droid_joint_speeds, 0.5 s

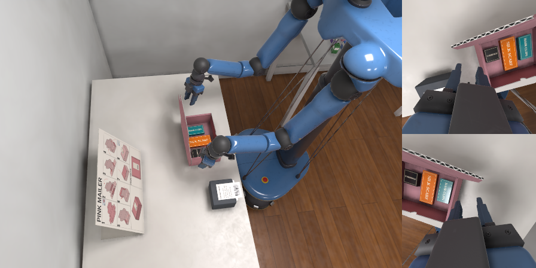R joints -6 16 96 7 -97 -19, 579 -133 927, 25 15 -96, 46 -89 -2, 36. L joints 5 17 96 10 -99 -30, 578 224 926, 25 -15 -96, -46 -89 2, 36. Torso joints 724. Base. Camera 761 772 2180, -14 -48 -87, -98 19 5

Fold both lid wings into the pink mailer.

[0.34, 0.47, -0.52, 0.45, -0.29, -1.64, 0.61, 0.30, 0.55, -0.67, 0.38, -0.28, -1.61, 0.61, 0.000, 0.000, 0.000, 0.000]
